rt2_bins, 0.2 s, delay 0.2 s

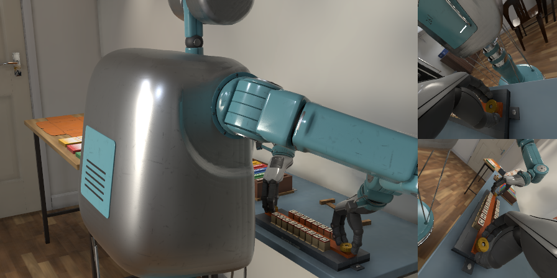R 397 -145 48, 1 2 -100, 18 98 2, 34, tips 15 22 124, 24 70 125, 6 71 126. L 397 150 48, -2 -2 -100, 77 63 -3, 34, tips 15 -22 125, 24 -71 125, 6 -71 125. Base. Camera -433 -982 589, 47 85 -24, 87 -49 -3

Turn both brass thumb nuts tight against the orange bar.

0 129 128 128 129 127 194 166 128 128 128 128 128 128 128 128 128 128 128 128 128 127 194 165 128 128 128 128 128 128 128 128 128 128 128 128
